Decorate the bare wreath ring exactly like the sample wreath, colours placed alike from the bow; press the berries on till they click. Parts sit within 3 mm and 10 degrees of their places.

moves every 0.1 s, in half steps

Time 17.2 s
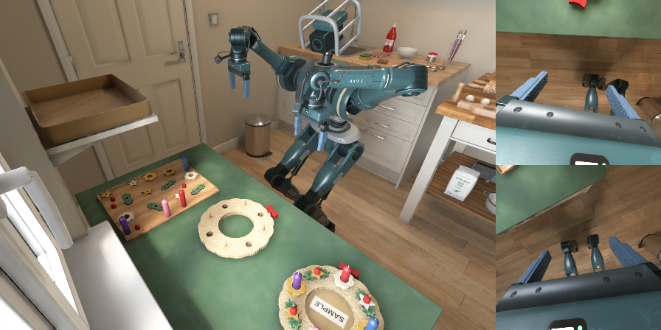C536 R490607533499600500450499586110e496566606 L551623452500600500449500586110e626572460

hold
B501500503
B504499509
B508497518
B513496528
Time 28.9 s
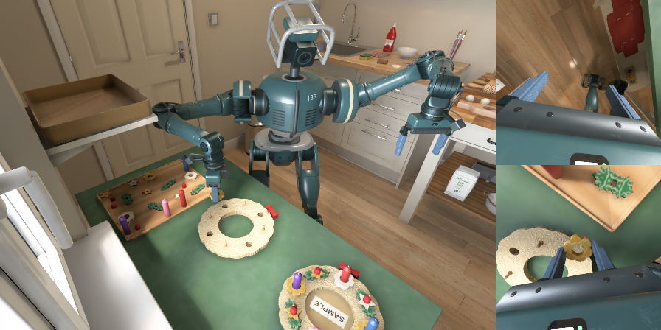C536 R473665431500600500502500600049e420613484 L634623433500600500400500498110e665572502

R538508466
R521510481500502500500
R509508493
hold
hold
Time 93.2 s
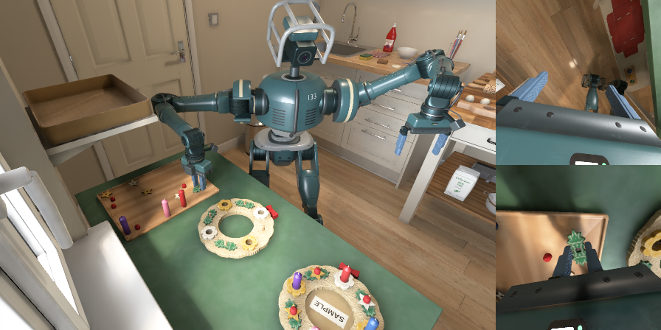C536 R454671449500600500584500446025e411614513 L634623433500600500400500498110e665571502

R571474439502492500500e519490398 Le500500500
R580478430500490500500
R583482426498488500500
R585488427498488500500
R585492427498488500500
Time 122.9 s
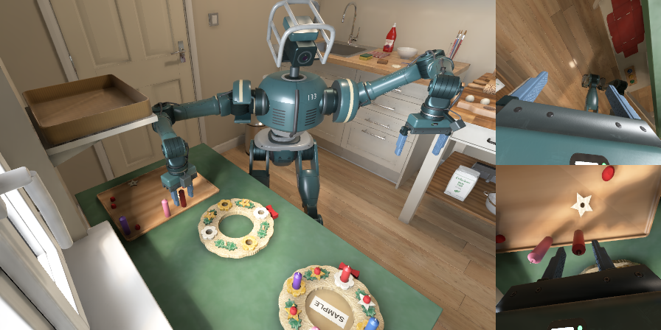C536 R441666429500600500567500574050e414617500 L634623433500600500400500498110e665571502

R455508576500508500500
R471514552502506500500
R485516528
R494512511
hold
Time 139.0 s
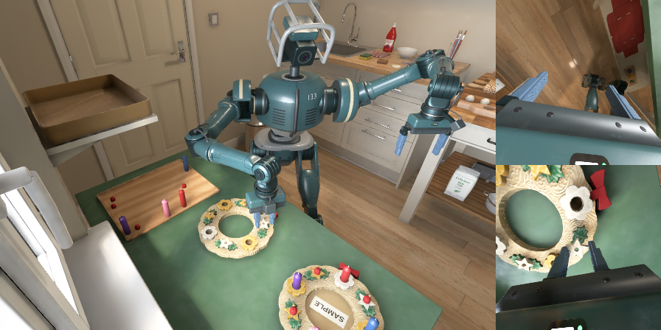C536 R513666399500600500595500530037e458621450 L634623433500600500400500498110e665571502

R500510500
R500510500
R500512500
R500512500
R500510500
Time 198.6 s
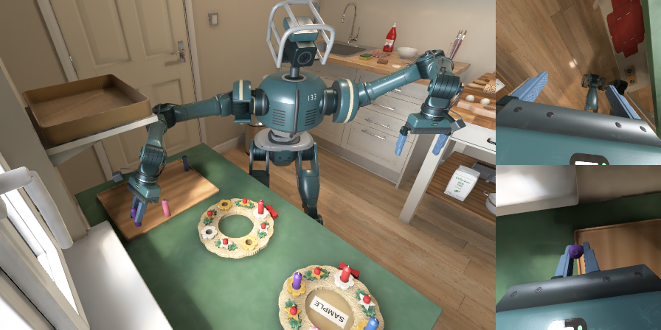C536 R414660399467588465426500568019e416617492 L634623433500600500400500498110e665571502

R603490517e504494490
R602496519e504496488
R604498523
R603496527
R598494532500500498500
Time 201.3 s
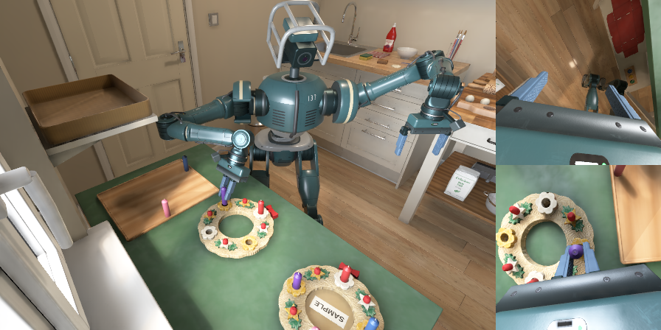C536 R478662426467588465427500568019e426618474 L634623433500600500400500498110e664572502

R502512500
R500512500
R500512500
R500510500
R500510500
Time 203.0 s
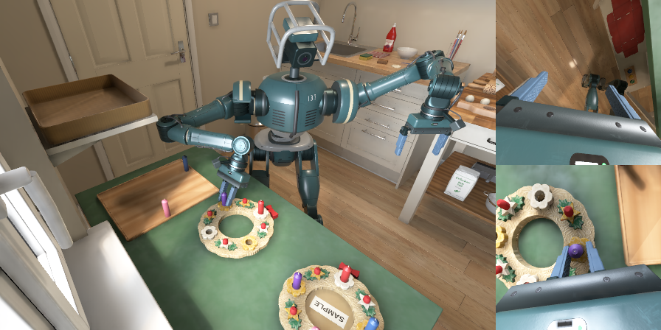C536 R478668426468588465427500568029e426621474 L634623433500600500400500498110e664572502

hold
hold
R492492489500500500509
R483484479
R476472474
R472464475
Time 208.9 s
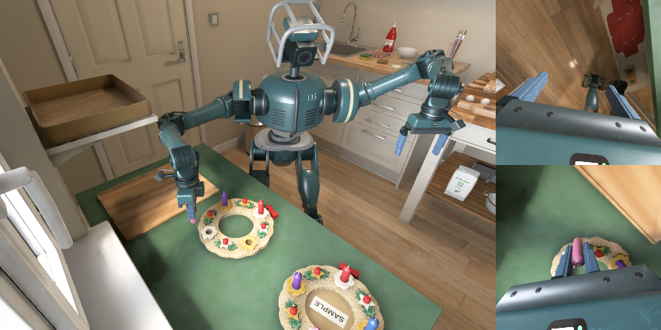C536 R459658400500600500496500600019e429617471 L634623433500600500400500498110e665571502

R576504454
R554508468
R531512483
R511510494
hold
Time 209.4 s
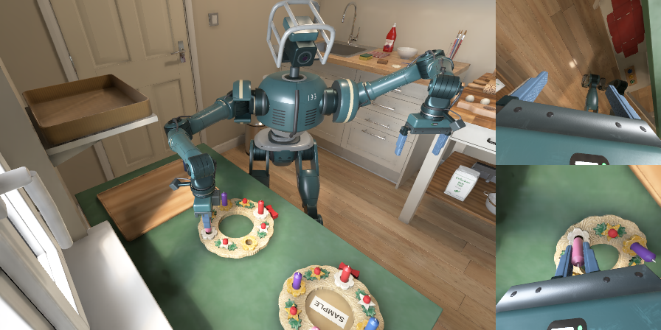C536 R469660394500600500496500600019e438618462 L634623433500600500400500498110e665571502

hold
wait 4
R502502500
R506504501
R506508501
R504510501
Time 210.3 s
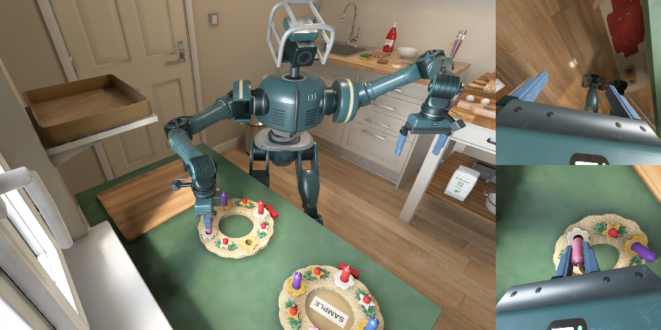C536 R470661394500600500496500600019e438618462 L634623433500600500400500498110e665571502

R502510500
R500510500
R500510500
R500516500
R500520500
R500502500
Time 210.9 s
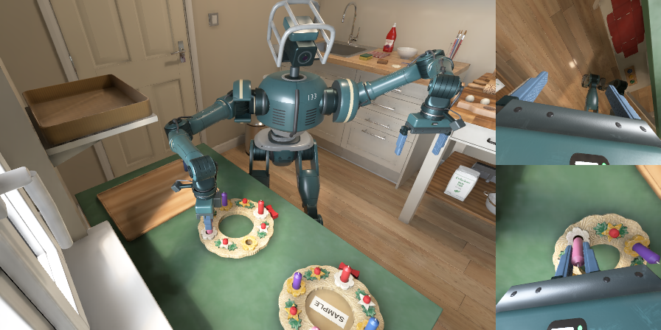C536 R470662395500600499496501600019e438619462 L634623433500600500400500498110e665571502

hold
hold
hold
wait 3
R498498500
R496496501
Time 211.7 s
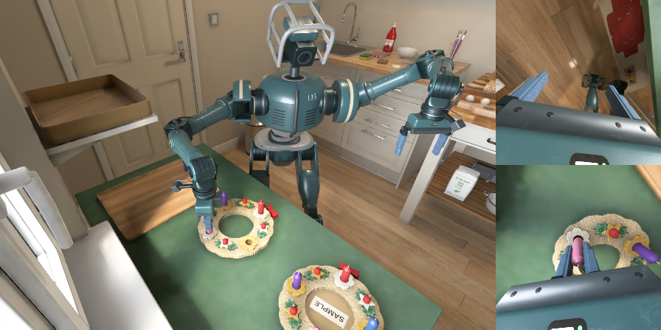C536 R470662395500600500496500600019e438619462 L634623433500600500400500498110e665571502

R496500499
R498508500
R500512500
R500512500
R500510500
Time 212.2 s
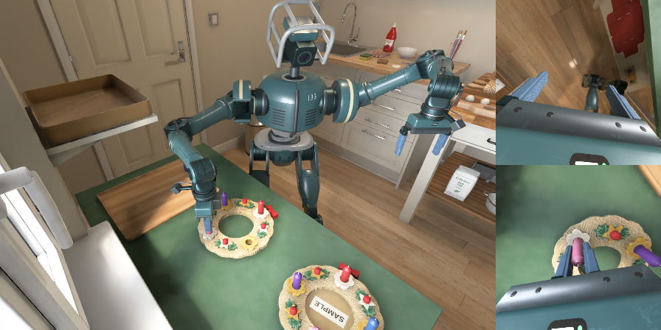C536 R469664395500600500496500600019e437619462 L634623433500600500400500498110e665571502

R500512500
R500512500
R500512500
R500510500
R500510500
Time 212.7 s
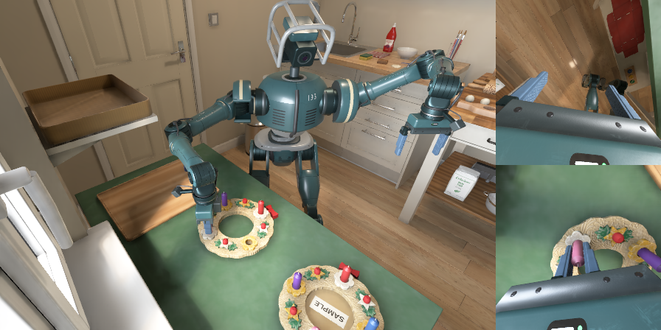C536 R469667395500600500496500600019e437621462 L634623433500600500400500498110e665571502

R500510500
hold
R500502500
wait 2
R500502500500500500510
hold
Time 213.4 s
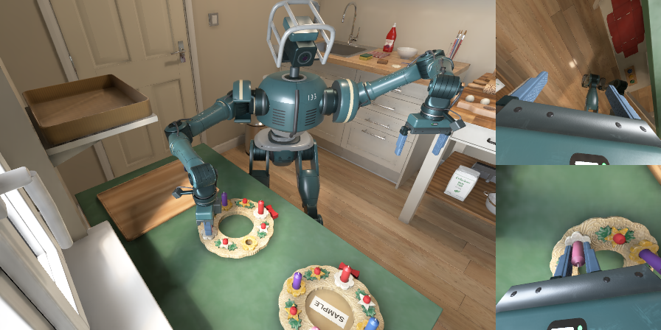C536 R469668395500600500496500600026e437621463 L634623433500600500400500498110e665571502

hold
hold
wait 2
R500484500500500500509
R500466500
R502444500
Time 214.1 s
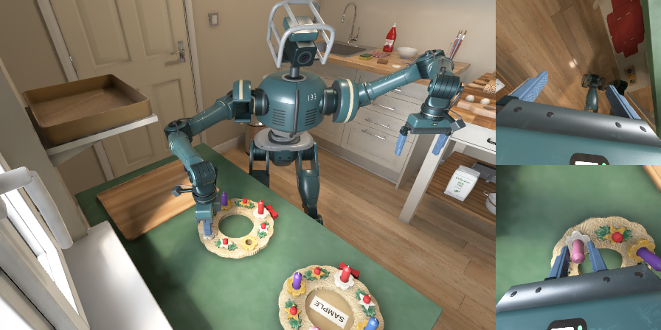C536 R469665395500600500496500600038e437620462 L634623433500600500400500498110e665571502

R499434504
R490440523
R480456547500502500500
R470474572500504500500
R463486589502508500500
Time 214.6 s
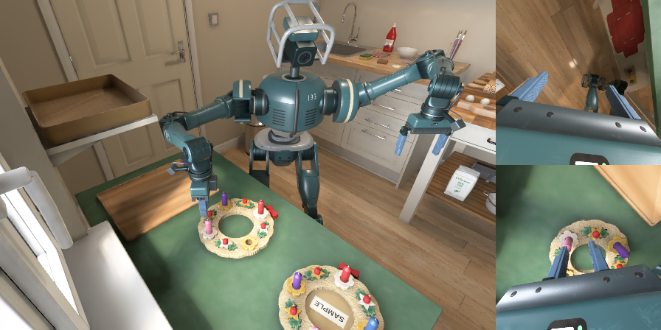C536 R465652404500600499497501600038e431615469 L634623433500600500400500498110e665571502

R462496597502510498500
R459498601502510498500
R462500599502508500500
R462500599502508500500
R460500599500510500500
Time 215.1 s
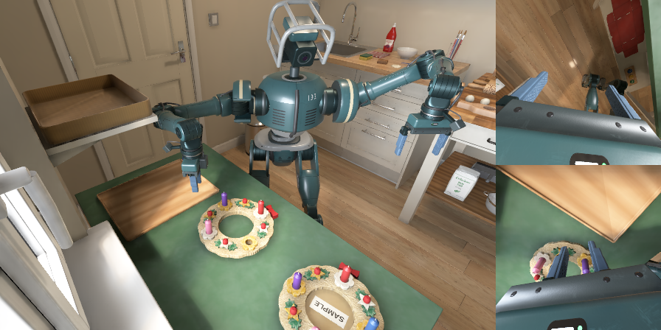C536 R455651430500600500505500600038e416615492 L634623433500600500400500498110e665571502

R459500601500510498500
R462500599502510498500
R460500599502510500500
R460500599502510500500
R460498599502510500500e505486622
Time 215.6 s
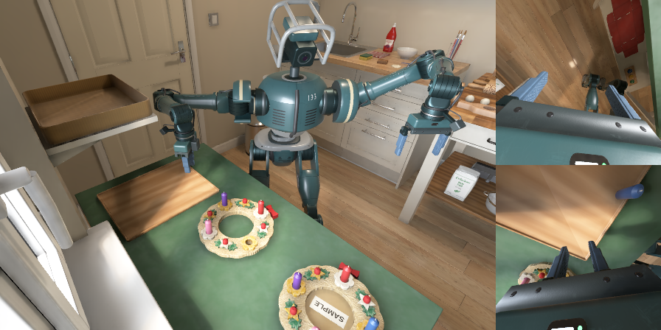C536 R444651457500600499515501599038e411611523 L634623433500600500400500498110e665571502

R460500599502510500500e517492620
R460502597500508500500e529494622
R466506588500506500500e535498611
R472508572e536498591
R480514549502502500500e527500559
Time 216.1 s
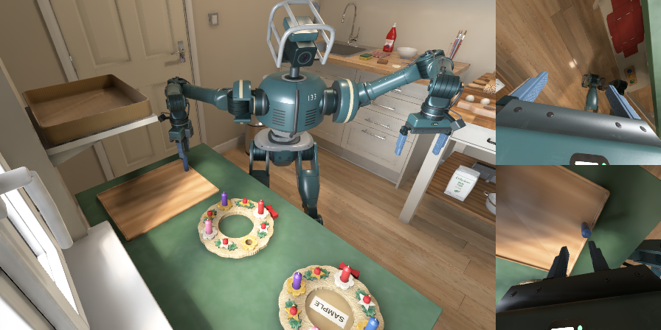C536 R434652481500600499521501598038e419610554 L634623433500600500400500498110e664571502

R490516527
R494510509
hold
hold
hold
hold
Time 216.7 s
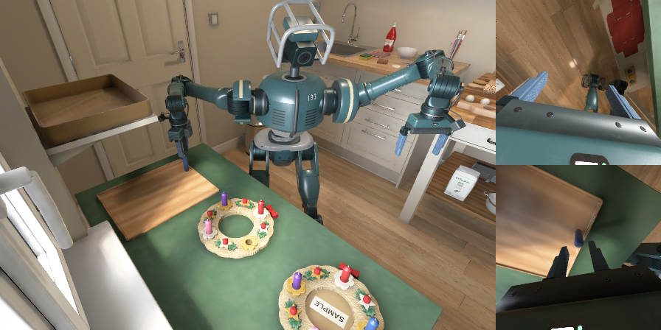C536 R433655485500600500522500598038e421610558 L634623433500600500400500498110e665571502

R500508502
R497518504
R497530504
R500542500
R502546500
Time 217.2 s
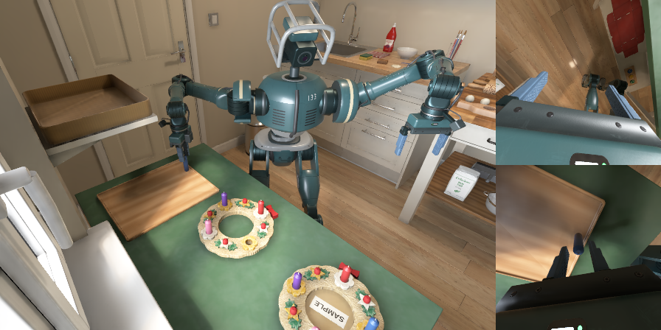C536 R433662485500600500522500598038e421609559 L634623433500600500400500498110e665571502

R500544500
R500532500
R500520500
R500510500
hold
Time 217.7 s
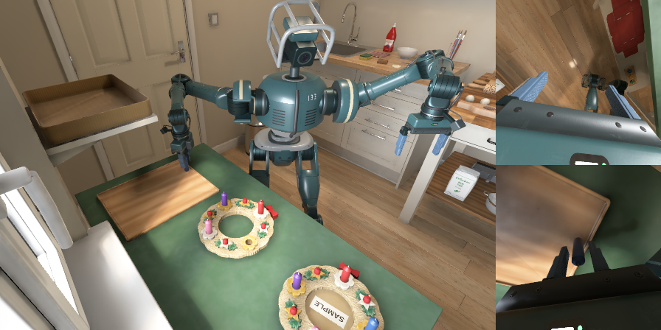C536 R433669485500600500522500598038e421609559 L634623433500600500400500498110e665571502

hold
hold
R500500500500500500475
hold
hold
hold
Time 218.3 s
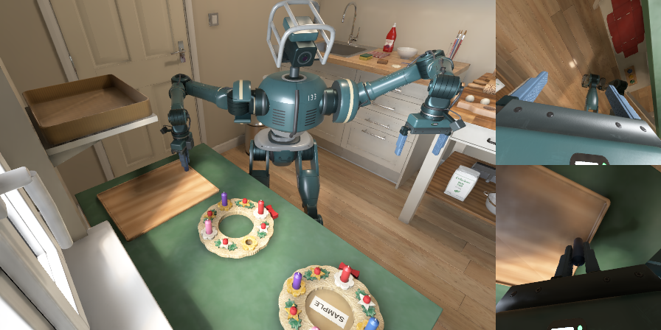C536 R433669485500600500522500598020e421609559 L634623433500600500400500498110e665571502

hold
hold
R500500500500500500492
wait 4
R500486500e500508500
R503472494
R515466470
R527470446
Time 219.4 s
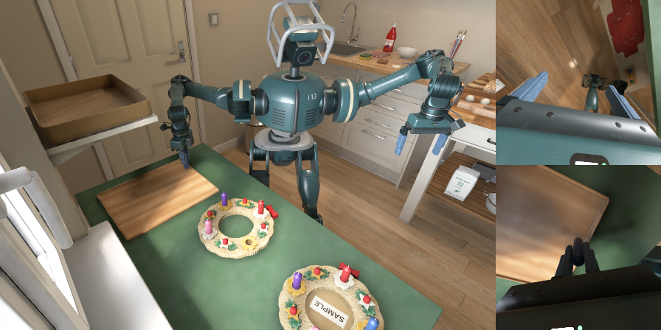C536 R434664482500600500522500598019e420610556 L634623433500600500400500498110e665571502

R537478423
R543486412
R546492406
R548494404
R548496402
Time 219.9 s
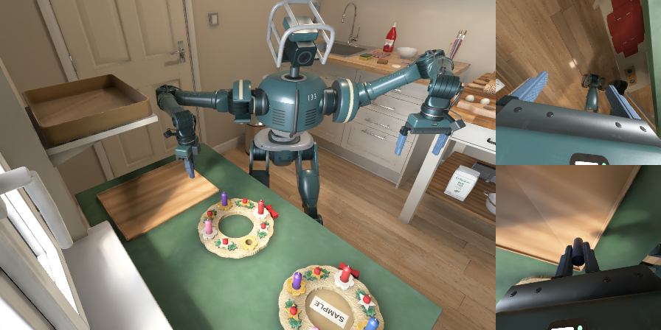C536 R445660459500600501522499598019e411612526 L634623433500600500400500498110e665571502

R548498404
R550498407
R553498407e522508390 Le500500500
R557498410
R559496408498500500500
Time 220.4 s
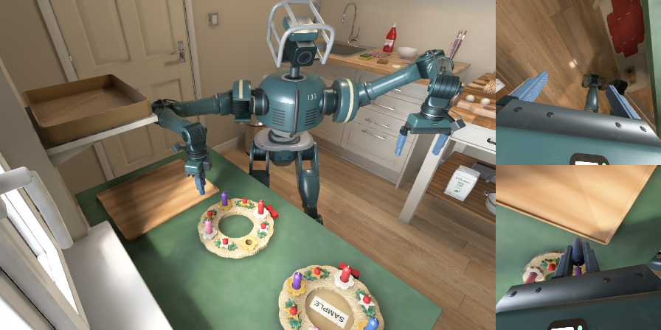C536 R459659434500600501522500598019e415615494 L634623433500600500400500498110e665571502

R561498413
R562496415
R566496417
R568498418
R570498418
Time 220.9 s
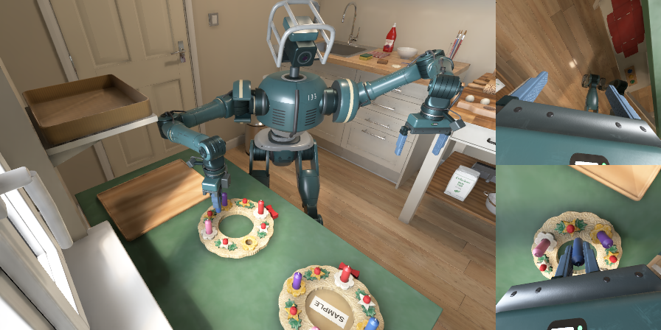C536 R477658411500600501522499598019e430616469 L634623433500600500400500498110e665571502

R570498420
R571498422
R571500422
R562504429
R552510442
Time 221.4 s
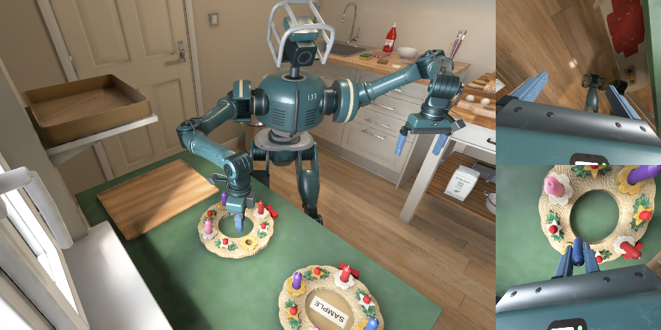C536 R496658391500600501522499598019e453615451 L634623433500600500400500498110e665571502

R535514459
R518514477
R508508491
hold
R500500500
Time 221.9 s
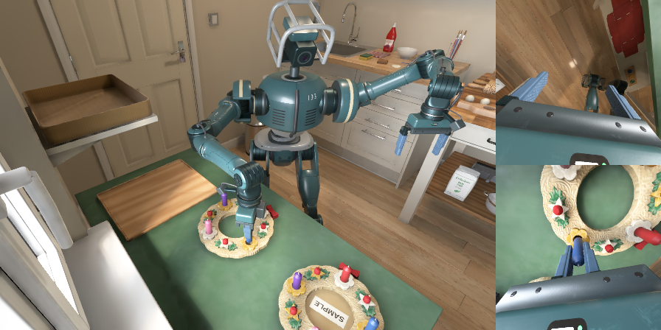C536 R501660385500600500522500598019e461615448 L634623433500600500400500498110e665571502

hold
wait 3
R498502500
R498504500
R498508500
R500510500
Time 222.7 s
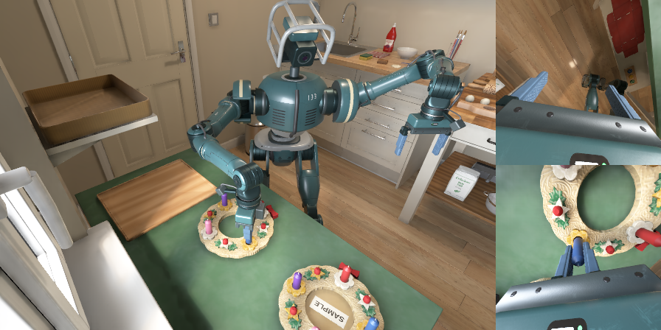C536 R501661385500600500522500598019e461616448 L634623433500600500400500498110e665571502

R500510500
R500510500
R500510500
R500512500
R500512500
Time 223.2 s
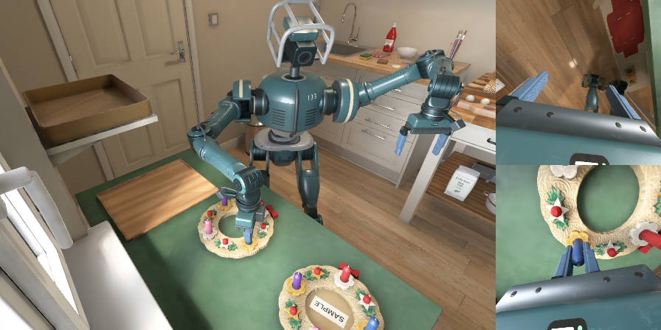C536 R501664385500600500522500598019e461617448 L634623433500600500400500498110e665571502

R500512500
R500510500
R500512500
R500510500
R500510500
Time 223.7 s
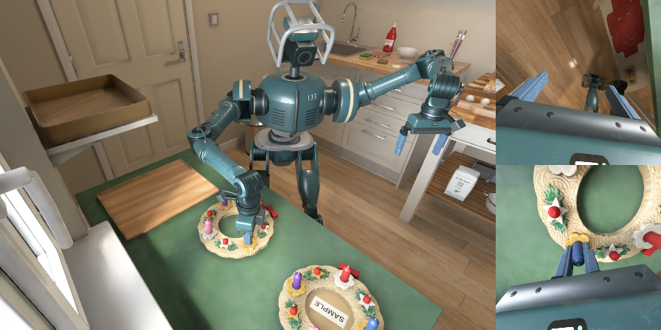C536 R501667385500600500522500598019e461619448 L634623433500600500400500498110e665571502

R500508500
hold
hold
R500504500500500500510
hold
hold
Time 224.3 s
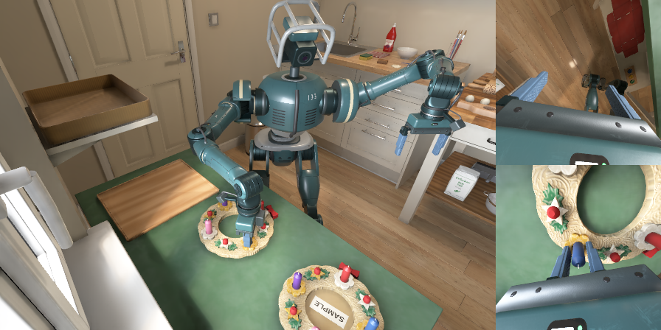C536 R501668385500600500522500598029e461619448 L634623433500600500400500498110e665571502

hold
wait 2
R500486500
R500468500
R500442500
R499424504
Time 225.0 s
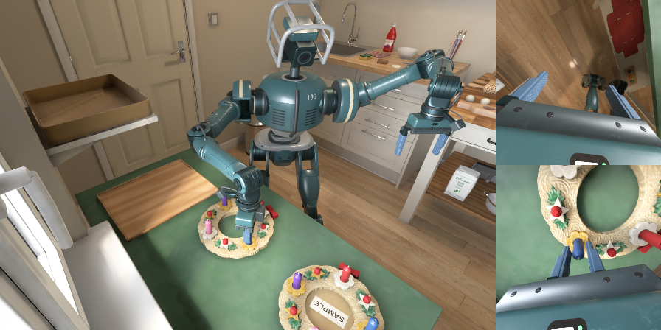C536 R501662385500600500522500598029e461616448 L634623433500600500400500498110e665571502

R501422520
R500434540
R498448564
R499462583e443484529
R499474595e440476535
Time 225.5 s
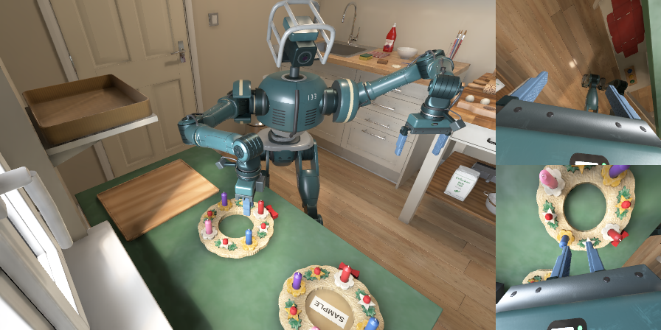C536 R500645398500600499522501598029e451609452 L634623433500600500400500498110e665571502

R498482599e439478541
R500486601502500498500
R500488601
R500488601
R498490599
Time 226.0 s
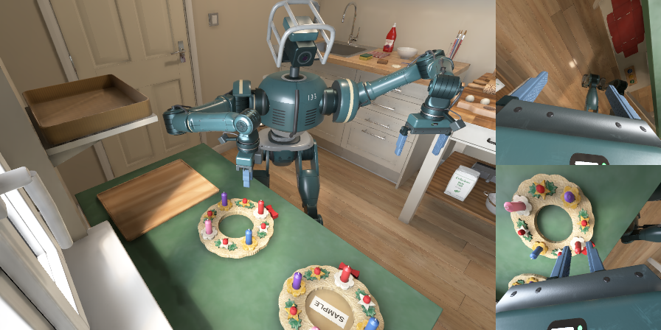C536 R500641425500600499522501598029e437606462 L634623433500600500400500498110e665571502

R498494589
R500500573
R500508551
R499512528
R500510510
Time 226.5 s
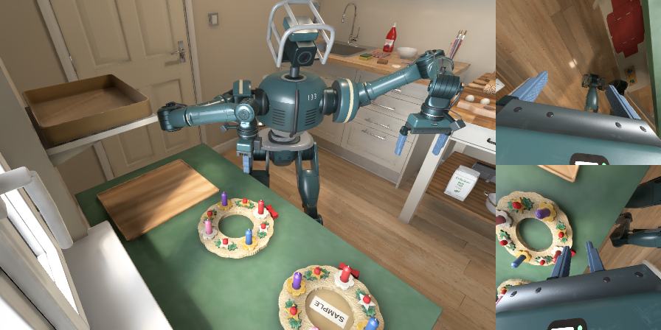C536 R499642441500600500522501598029e432607468 L634623433500600500400500498110e665571502

R502504502
hold
hold
hold
hold
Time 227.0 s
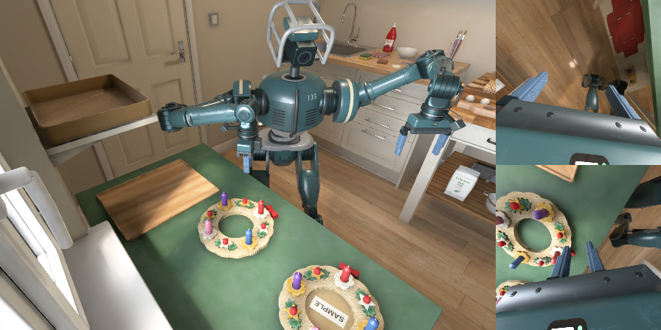C536 R500642442500600500522500598029e432607468 L634623433500600500400500498110e665571502

hold
hold
hold
hold
hold
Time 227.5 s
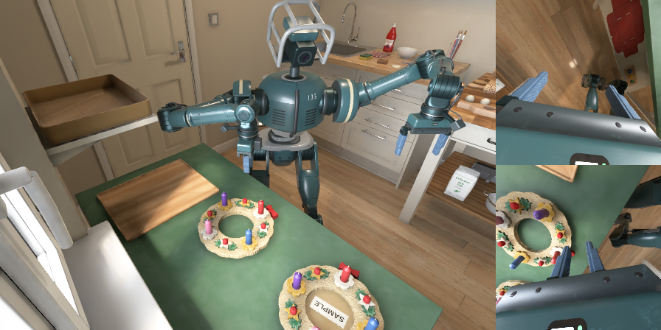C536 R500642442500600500522500598029e432607468 L634623433500600500400500498110e665571502

done
